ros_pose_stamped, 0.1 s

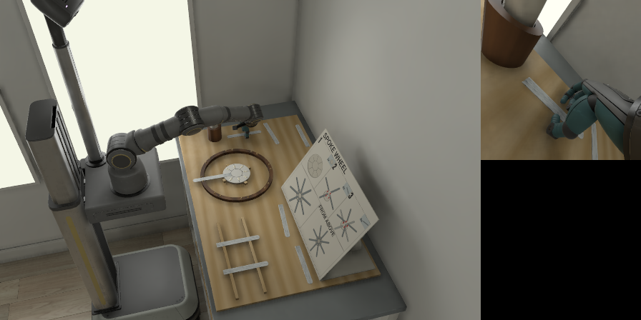R 555 225 12, 0 0 -100, 0 100 0, 15, tips 14 20 90, 15 59 91, 5 37 62. Base. Camera 199 -1287 1330, 16 71 -69, 97 -23 -2
pose: {position: {x: 0.5547, y: 0.2250, z: 0.0125}, orientation: {x: -0.001, y: 1.000, z: -0.002, w: 0.000}}
gripper: {position: 0.0152}
thumb: {thumb_x: 0.0142, thumb_y: 0.0199, thumb_z: 0.0903}
index: {index_x: 0.0146, index_y: 0.0587, index_z: 0.0914}
middle: {middle_x: 0.0053, middle_y: 0.0368, middle_z: 0.0619}
base: {forward: 0.0000, left: 0.0000, turn_left: 0.000}

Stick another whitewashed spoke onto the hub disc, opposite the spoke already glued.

pose: {position: {x: 0.5546, y: 0.2245, z: 0.0079}, orientation: {x: -0.001, y: 1.000, z: -0.002, w: 0.001}}
gripper: {position: 0.0147}
thumb: {thumb_x: 0.0143, thumb_y: 0.0196, thumb_z: 0.0904}
index: {index_x: 0.0146, index_y: 0.0588, index_z: 0.0914}
middle: {middle_x: 0.0053, middle_y: 0.0368, middle_z: 0.0620}
